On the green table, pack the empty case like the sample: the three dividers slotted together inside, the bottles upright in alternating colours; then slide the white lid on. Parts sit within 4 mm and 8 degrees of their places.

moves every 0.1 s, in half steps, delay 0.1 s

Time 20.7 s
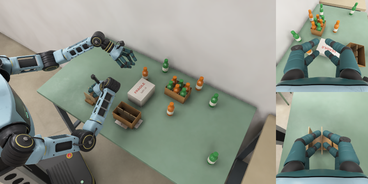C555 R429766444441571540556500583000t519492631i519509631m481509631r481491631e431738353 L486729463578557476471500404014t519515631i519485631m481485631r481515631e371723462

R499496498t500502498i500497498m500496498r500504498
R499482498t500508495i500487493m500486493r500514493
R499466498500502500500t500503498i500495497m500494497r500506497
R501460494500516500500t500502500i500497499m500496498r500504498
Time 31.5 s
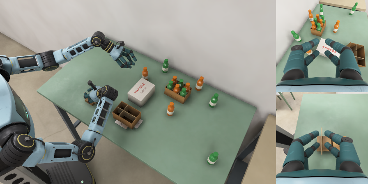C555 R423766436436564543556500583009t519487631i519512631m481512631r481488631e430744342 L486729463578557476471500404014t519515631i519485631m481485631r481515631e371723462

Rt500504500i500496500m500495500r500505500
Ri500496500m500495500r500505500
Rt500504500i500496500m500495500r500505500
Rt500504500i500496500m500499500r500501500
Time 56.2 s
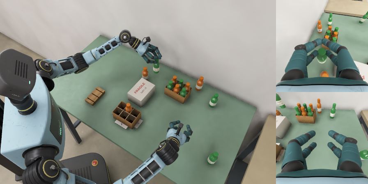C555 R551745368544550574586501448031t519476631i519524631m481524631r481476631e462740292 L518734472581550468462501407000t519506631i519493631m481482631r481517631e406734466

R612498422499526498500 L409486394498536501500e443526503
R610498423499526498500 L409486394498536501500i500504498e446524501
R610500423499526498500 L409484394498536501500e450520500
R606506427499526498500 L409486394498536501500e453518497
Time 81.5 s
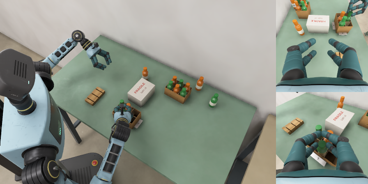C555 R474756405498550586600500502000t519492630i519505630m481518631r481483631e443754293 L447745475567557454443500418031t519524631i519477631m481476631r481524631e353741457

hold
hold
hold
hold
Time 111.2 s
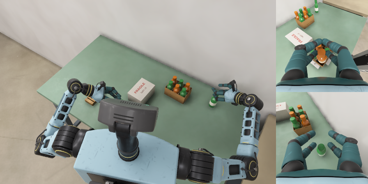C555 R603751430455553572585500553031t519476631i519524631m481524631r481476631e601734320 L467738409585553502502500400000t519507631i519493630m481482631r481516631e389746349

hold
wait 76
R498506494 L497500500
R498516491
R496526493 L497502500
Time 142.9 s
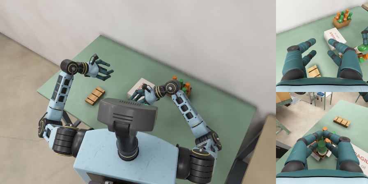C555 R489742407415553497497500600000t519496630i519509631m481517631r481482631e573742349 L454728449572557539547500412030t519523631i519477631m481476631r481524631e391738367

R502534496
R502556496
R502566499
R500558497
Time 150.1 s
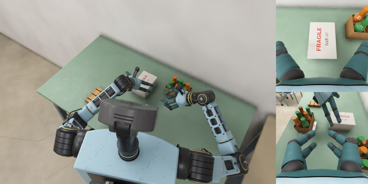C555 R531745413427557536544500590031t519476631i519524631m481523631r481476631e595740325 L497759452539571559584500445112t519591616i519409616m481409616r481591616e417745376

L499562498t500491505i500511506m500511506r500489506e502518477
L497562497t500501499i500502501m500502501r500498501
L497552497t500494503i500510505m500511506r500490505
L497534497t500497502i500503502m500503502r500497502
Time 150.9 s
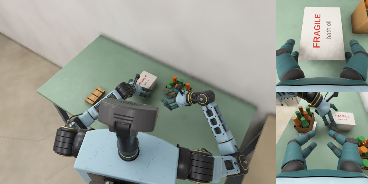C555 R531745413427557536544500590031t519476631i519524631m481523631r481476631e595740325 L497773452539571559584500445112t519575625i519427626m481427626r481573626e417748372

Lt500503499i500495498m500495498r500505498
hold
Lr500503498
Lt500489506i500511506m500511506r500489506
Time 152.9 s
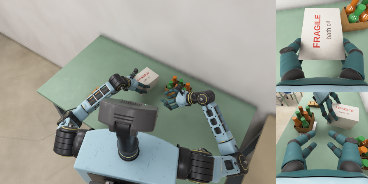C555 R531745413427557536544500590031t519476631i519524631m481523631r481476631e595740325 L495758449553571547566501425097t519556632i519443632m481442632r481558632e409741377

L463442456499548498500e450472500
L456440448499548498500t500492502i500513503m500515503r500484503e449474495
L453438440499548498500t500493502i500512502m500514503r500486503
L449440436500548500500t500494502i500511502m500513503r500487503
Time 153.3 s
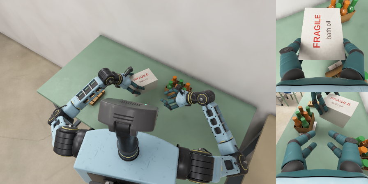C555 R531745413427557536544500590031t519476631i519524631m481523631r481476631e595740325 L488748440564571531543500410098t519557632i519443632m481442632r481558632e399736376

L446444433500548500500r500486503
L448450434499546498500t500491501i500514502m500517503r500483503
L450452437497546500500t500489501i500517502m500520503r500479503
L454458442497548500500t500488502i500519503m500521503r500478503
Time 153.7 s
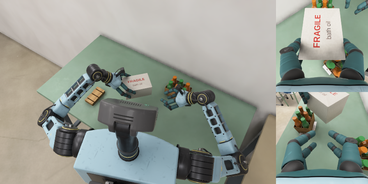C555 R531745413427557536544500590031t519476631i519524631m481523631r481476631e595740325 L480739429570571513517501402097t519556632i519443632m481442632r481558632e391731374

L458464447500548500500t500490502i500517503m500519503r500480503
L462476451500548500500t500492502i500514502m500517503r500483503
L466486456499548498500i500513502m500515503r500485503
L471500462497548500500t500493502i500512502
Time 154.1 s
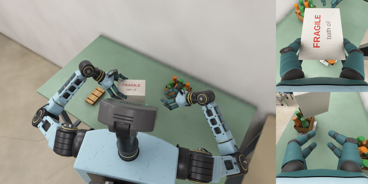C555 R531745413427557536544500590031t519476631i519524631m481523631r481476631e595740325 L473734420570571493490501401097t519557632i519443632m481442632r481558632e387728373

L476514468498548501500
L481530474498548501500t500491501i500513502m500516503r500483503
L486544480498548501500t500489501i500516502m500519503r500481503
L491556486500546500500t500489502i500517503m500520503r500479503
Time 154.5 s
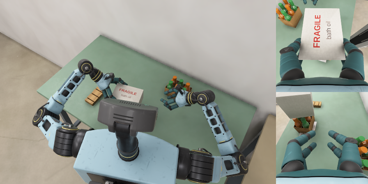C555 R531745413427557536544500590031t519476631i519524631m481523631r481476631e595740325 L469738415566571473462500407097t519556632i519443632m481442632r481558632e389729374

L495570491500540500500t500490502m500519503r500481503
L496572495500530500500t500492502i500514502m500516503r500483503
L499566496i500513502m500515503r500484503
L499550496t500492502r500485503
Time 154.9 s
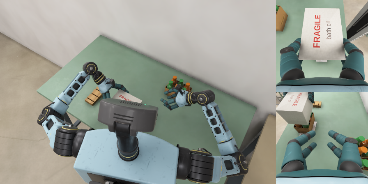C555 R531745413427557536544500590031t519476631i519524631m481523631r481476631e595740325 L468750414560570461445500417097t519557632i519443632m481442632r481558632e393731375

L500530497r500484503
L499514498501500502500
Lt500490501i500515502m500518503r500481503
Li500516502m500519503r500480503
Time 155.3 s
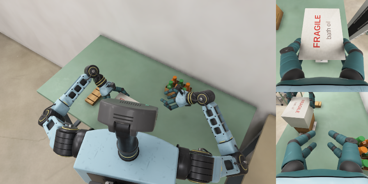C555 R531745413427557536544500590031t519476631i519524631m481523631r481476631e595740325 L468754414559571461444500417097t519556632i519443632m481442632r481558632e393732375

hold
Lm500518503r500482503
Lt499492502i500513502m500516503r500484503
Lt499494502i500510502m500513503r500487503
L499500498t500495502i500509502m500512503r500488503
L499504498499500498500t500494502r500487503
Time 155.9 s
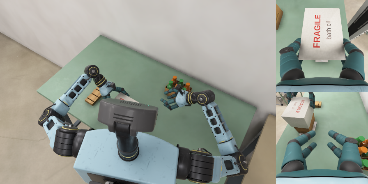C555 R531745413427557536544500590031t519476631i519524631m481523631r481476631e595740325 L468754414559571461444500417098t518557632i519443632m481442632r481559632e393732375

L499506498497500497500t500490501i500514502m500518503r500482503
L500508500t500487502i500519503m500523503r500477503
L500508500t500487502i500521503m500525503r500476503
L499510498t500488502i500519503m500522503r500478503
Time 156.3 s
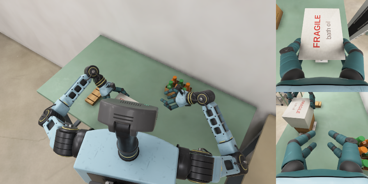C555 R531745413427557536544500590031t519476631i519524631m481523631r481476631e595740325 L468755415560570460444500417097t519556632i519443632m481442632r481558632e393733375

L499512498t500490502i500517502m500520503r500480503
L499514498i500516502m500519503r500481503
L500520497t500491502i500515502m500518503r500482503
L500526497i500514502m500517503
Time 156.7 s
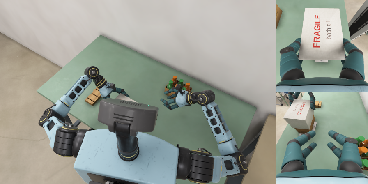C555 R531745413427557536544500590031t519476631i519524631m481523631r481476631e595740325 L468758415560569460444500417097t519556632i519444632m481442632r481558632e393734374

L500524497r500483503
L500518497
hold
L499504498i500515502m500519503r500481503
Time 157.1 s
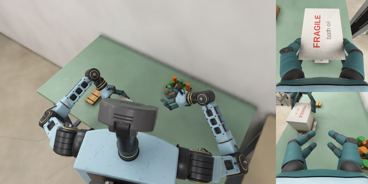C555 R531745413427557536544500590031t519476631i519524631m481523631r481476631e595740325 L468762415560569460444500417097t519556632i519443632m481442632r481558632e393734373

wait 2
Lt500492501i500512502m500514503r500486503
Lt500498500i500504501m500505501r500495501
Lt500501500i500499500m500499500r500501500
Lt500503500i500497500m500497500r500503500
Lt500505501i500495501m500496501r500504501
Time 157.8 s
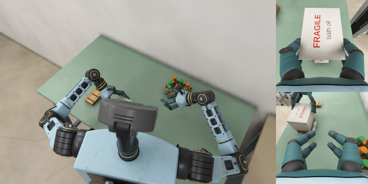C555 R531745413427557536544500590031t519476631i519524631m481523631r481476631e595740325 L468762415560569460444500417101t519558632i519442632m481440631r481560631e393734373

Lt500518493i500482493m500483493r500517493
Lt500519491i500481491m500482491r500518491
Lt500512493i500487493m500487492r500513492
L500498497i500495497m500496497r500504497
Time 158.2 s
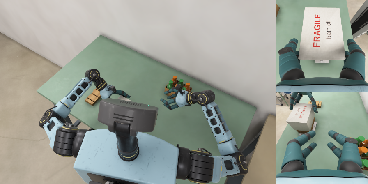C555 R531745413427557536544500590031t519476631i519524631m481523631r481476631e595740325 L468762415560570460444500417112t519576625i519425626m481424626r481576625e393734373

hold
L500496497r500499501
L500484497
L499468498
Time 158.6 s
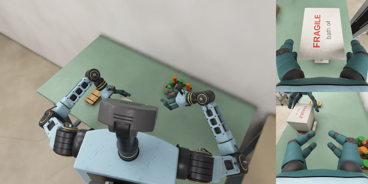C555 R531745413427557536544500590031t519476631i519524631m481523631r481476631e595740325 L468761415560570460444500417112t519577624i519423625m481422624r481578624e393734373

L497442500
L491420502e504482517
L474406516
L453404529
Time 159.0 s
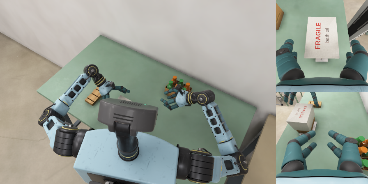C555 R531745413427557536544500590031t519476631i519524631m481523631r481476631e595739325 L467750416560570460444500417112t519577624i519423625m481422624r481577625e393731376

L441414539
L437428540e486448527
L447444534e487454522
L458460525
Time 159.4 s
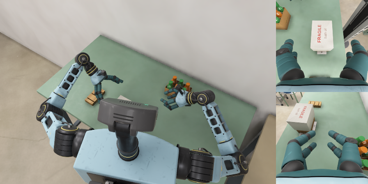C555 R531745413427557536544500590031t519476631i519524631m481523631r481476631e595740325 L457736422560569460444500417112t519577624i519423625m481422624r481577625e391723380

L476476512
hold
hold
hold
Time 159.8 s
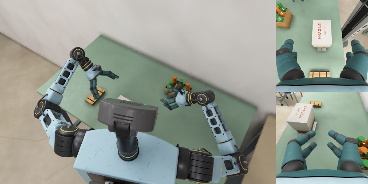C555 R531745413427557536544500590031t519476631i519524631m481523631r481476631e595740325 L454734424560570460444500417112t519577624i519423625m481422624r481577625e390721381

hold
hold
L502500499
L503500497
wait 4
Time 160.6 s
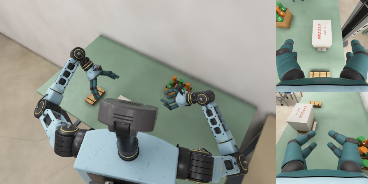C555 R531745413427557536544500590031t519476631i519524631m481523631r481476631e595740325 L454734424560570460444500417112t519577624i519423625m481422624r481577625e391721381

hold
hold
hold
hold
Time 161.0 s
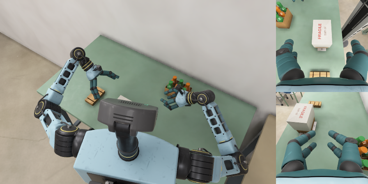C555 R531745413427557536544500590031t519476631i519524631m481523631r481476631e595740325 L454734424560570460444500417112t519577624i519423625m481422624r481577625e391721381

hold
hold
hold
hold
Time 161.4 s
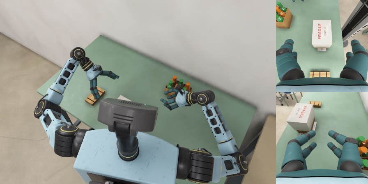C555 R531745413427557536544500590031t519476631i519524631m481523631r481476631e595740325 L454734424560570460444500417112t519577624i519423625m481422624r481577625e391721381

done
